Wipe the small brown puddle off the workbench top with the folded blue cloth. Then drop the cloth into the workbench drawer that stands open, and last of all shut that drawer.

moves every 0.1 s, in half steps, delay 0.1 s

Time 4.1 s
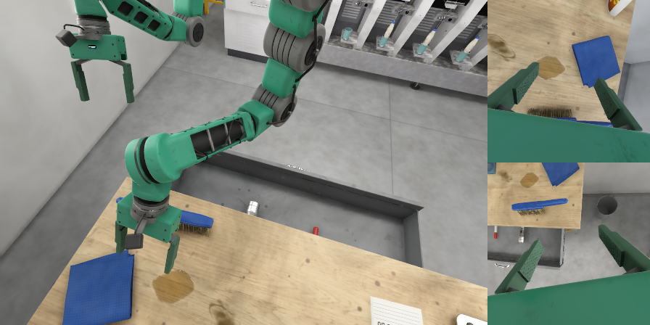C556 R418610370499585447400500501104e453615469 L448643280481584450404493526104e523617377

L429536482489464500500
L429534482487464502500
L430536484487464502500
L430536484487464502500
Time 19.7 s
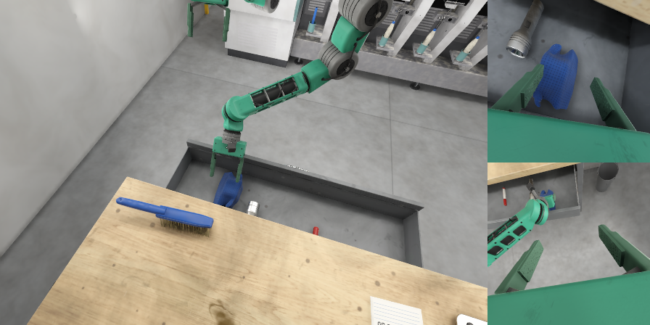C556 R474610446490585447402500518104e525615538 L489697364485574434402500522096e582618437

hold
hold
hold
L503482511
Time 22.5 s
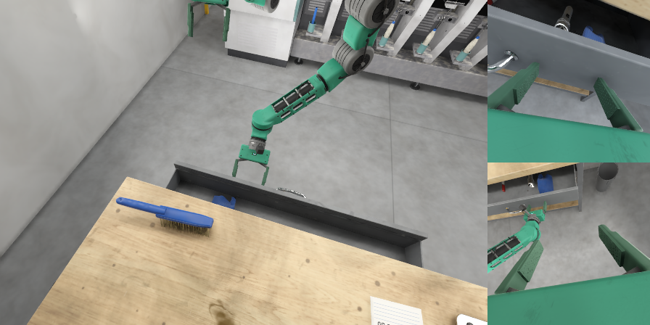C556 R474610446490585448402500518104e525615538 L509705356479551417403500525103e592618442

L468498393
L467498392
L467498395
L469496402
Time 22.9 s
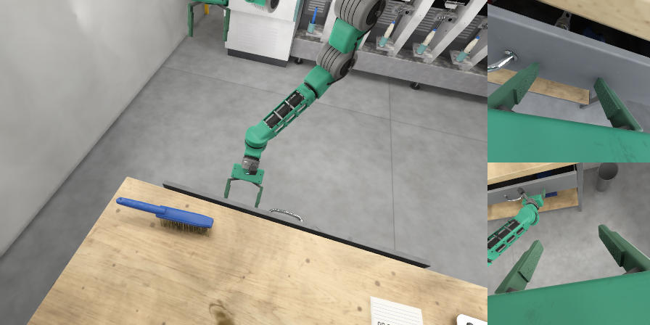C556 R474610446490585447402500518104e525615538 L502705335479551417403500525103e578619434

L473496415
L479496434
L484496452
L488496464
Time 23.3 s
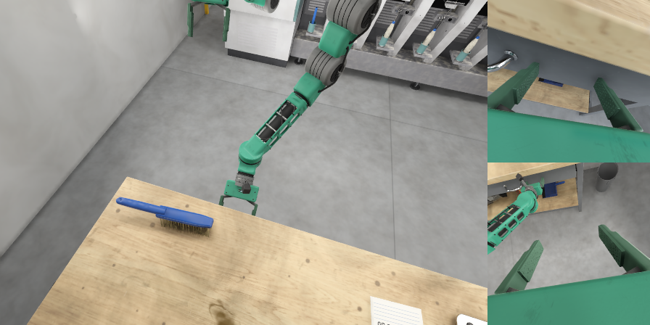C556 R474610446490585447402500518104e525615538 L498705321479551417403500525104e568617425

L491496472
L494498480
L498500493
hold
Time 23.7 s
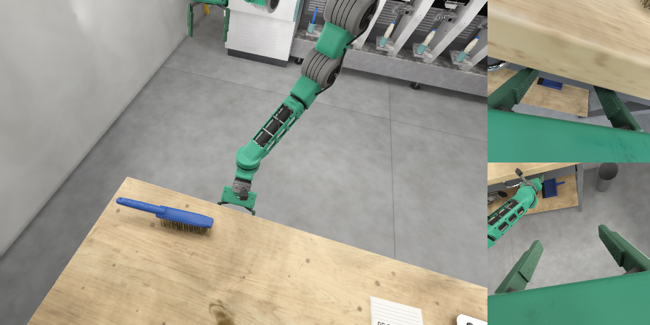C556 R474610445490584447402500518104e525615538 L496704316479550416403500524104e565616422

hold
hold
hold
L505498515
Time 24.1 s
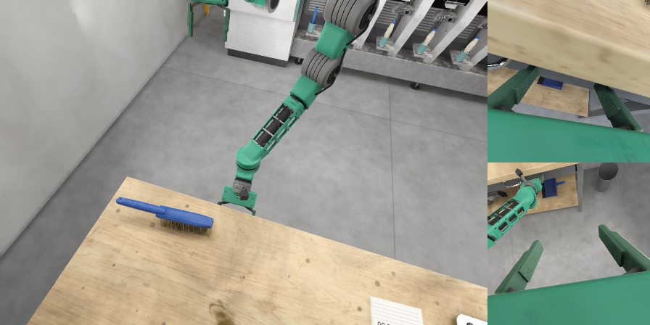C556 R474610446490585447402500518104e525615538 L497704317479550416403500524104e566617422

L508496532
L517494555
L521488569
L525486581
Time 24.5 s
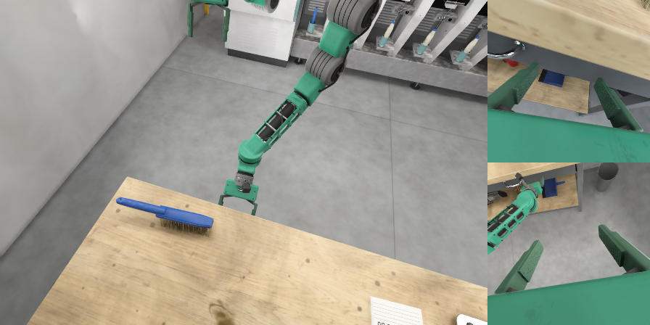C556 R474610446490585447402500518104e525615538 L500703326479550416403500524104e573618430

L525486587
L525488581
L522488570
L516490550
